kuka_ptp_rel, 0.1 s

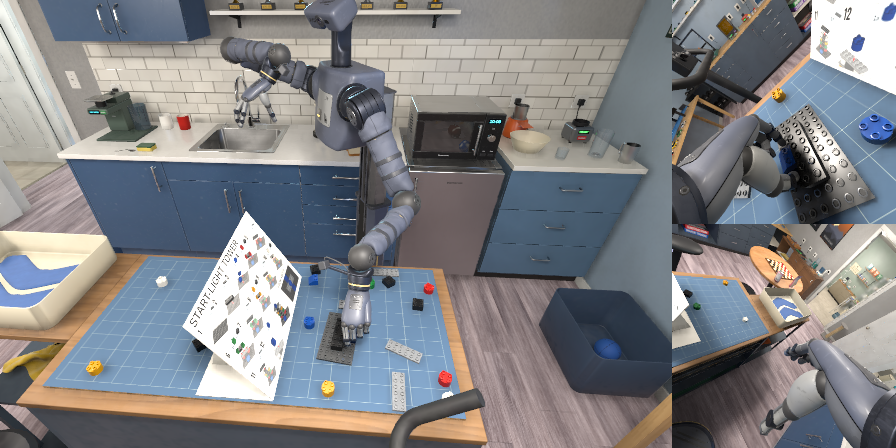R joints 112 16 -79 126 82 -104 107, 373 10 447, 0 0 -100, 100 0 0, 96, tips 15 -12 123, 21 106 124, 4 106 125, -13 107 122, -28 104 102. L joints -18 30 37 90 17 -59 28, 326 648 33, -1 0 -100, -57 -82 1, 27, tips 15 -18 124, 15 -76 125, 6 -43 74, -10 -41 65, -22 -39 58. Torso joints 904. Base. Camera 599 1169 819, -33 -75 -57, -91 41 -1

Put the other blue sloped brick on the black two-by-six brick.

R: PTP_REL {A1 0.01, A2 0.03, A3 0.03, A4 0.07, A5 0.03, A6 -0.02, A7 0.04}
L: PTP_REL {A1 -0.22, A2 0.16, A3 0.30, A4 0.75, A5 0.22, A6 -0.71, A7 0.04}
L: GRIP(29.3)
L: SET_thumb({thumb_x 0.0, thumb_y 1.1, thumb_z 0.0})
L: SET_index({index_x 0.0, index_y -1.3, index_z 0.0})
